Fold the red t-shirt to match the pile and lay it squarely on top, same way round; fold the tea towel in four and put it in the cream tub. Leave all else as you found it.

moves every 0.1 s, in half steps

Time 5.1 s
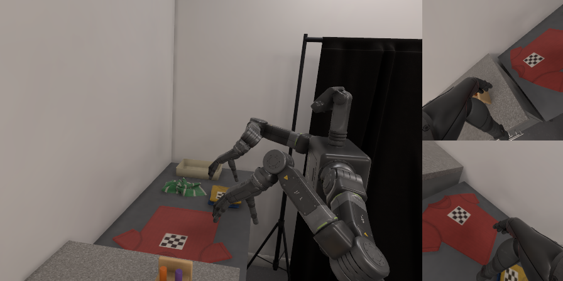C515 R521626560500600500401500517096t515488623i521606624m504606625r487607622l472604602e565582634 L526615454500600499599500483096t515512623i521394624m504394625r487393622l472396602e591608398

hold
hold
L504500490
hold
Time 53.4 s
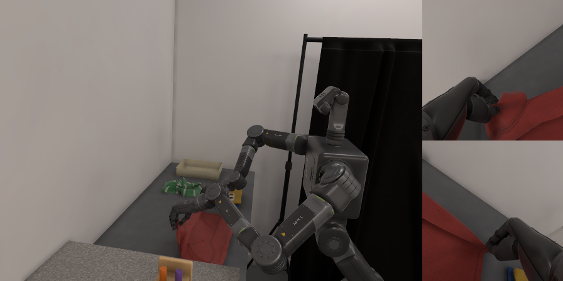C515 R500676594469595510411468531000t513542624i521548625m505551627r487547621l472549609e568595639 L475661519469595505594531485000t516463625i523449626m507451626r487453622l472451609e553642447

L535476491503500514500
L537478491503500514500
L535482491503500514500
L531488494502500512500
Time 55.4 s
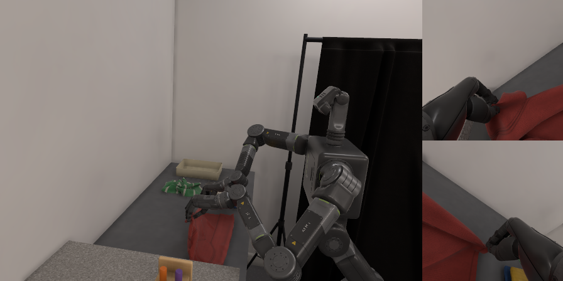C515 R502673594468594512412466533000t512542624i521548625m505551627r487547621l472549609e569594640 L489651516451587508586549486000t516463625i523449626m507451626r487453622l472451609e562645438

R508496500500502502500e495488495 L525494493501500506500
R510498498e492486491 L527498493e511500484
R512500498502502502500e493486493 L529500492499500504500
R512498500e492490489 L528498495499500504500
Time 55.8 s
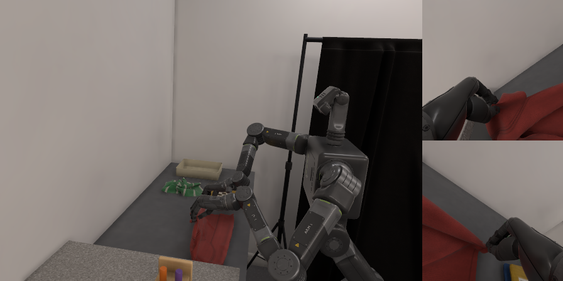C515 R503673594467594512412465533000t512542624i521548625m505551627r487547621l472549609e567591638 L493650514449586509584552486000t516463625i523449626m507451626r487453622l472451609e565646435

R510496500500502502500e495490493 L526498495501500504500
R510498498e495492493 L520498496501500504500
R508498499 L516498497
hold
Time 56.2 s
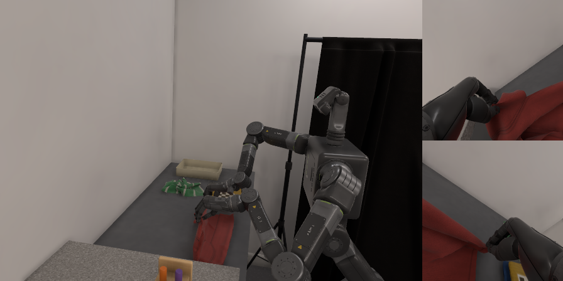C515 R505673593466593513413464534000t512542624i521548625m505551627r487547621l472549609e566590637 L498650514446584508583554486000t516463625i523449626m507451626r487453622l472451609e567646433

L504498499
R502498500
hold
hold
hold
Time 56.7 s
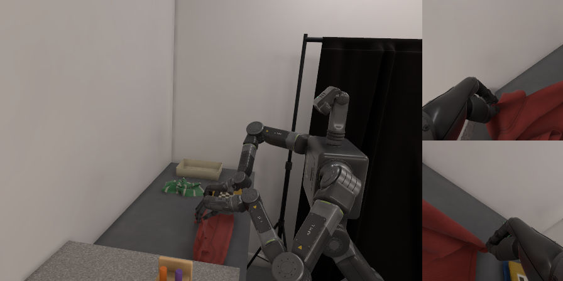C515 R505673593467593513413464534000t512542624i521548625m505551627r487547621l472549609e566589637 L498650514446584508583554486000t516463625i523449626m507451626r487453622l472451609e568646433

hold
L504496499
hold
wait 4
R496500501 L491500504
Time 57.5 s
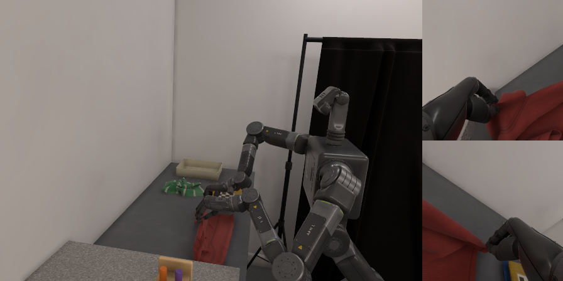C515 R505673593467593513413464534000t512542624i521548625m505551627r487547621l472549609e566590637 L498650513446584508583554486000t516463625i523449626m507451626r487453622l472451609e568646433

R490502500 L477502506
R483504497 L463504509500500498500
R479506498 L457508510
R479506498500500498500 L461510509500500498500
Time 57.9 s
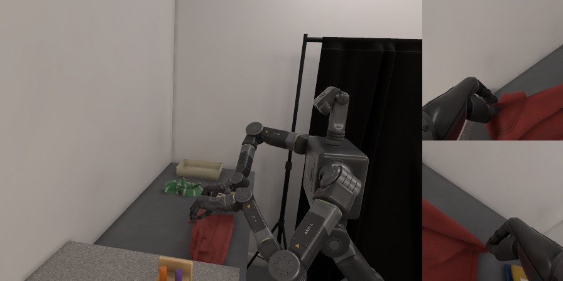C515 R502674593467593513413464534000t512542624i521548625m505551627r487547621l472549609e565590636 L491652515447585508583553486000t516463625i523449626m507451626r487453622l472451609e565646436

R483506497 L469512508
R487506498500498500500 L475510507500500498500
R492506500 L481512506
R494506499 L487514505500500498500e493496505
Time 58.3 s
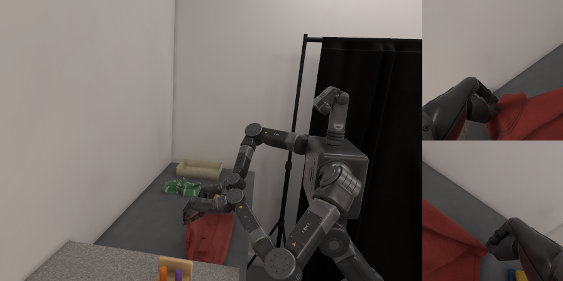C515 R498676593467594512412465533000t512542624i521548625m505551627r487547621l472549609e564591634 L485655516449586508584552486000t516463625i523449626m507451626r487453622l472451609e563647439

R496506499500500500500 L493516503500500498500
R500506498 L498516500
R504506497 L504520499
R508504499 L516520497501500504500
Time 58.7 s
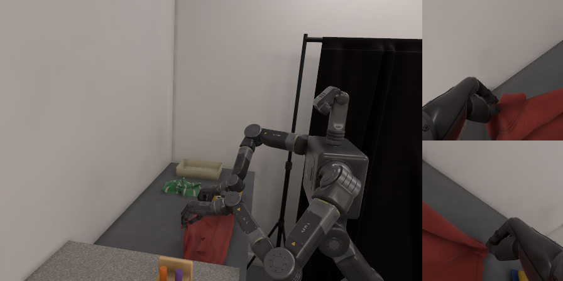C515 R498678593468594512412465533000t512542624i521548625m505551627r487547621l472549609e564593633 L484658517450586508585551486000t516463625i523449626m507451626r487453622l472451609e563647439

R512504498500502502500e497502496 L526522495
R514504497e492498487 L529520494501500506500
R513504495500502502500e489492484 L529516494
R512502498e492490487 L529514494501500504500
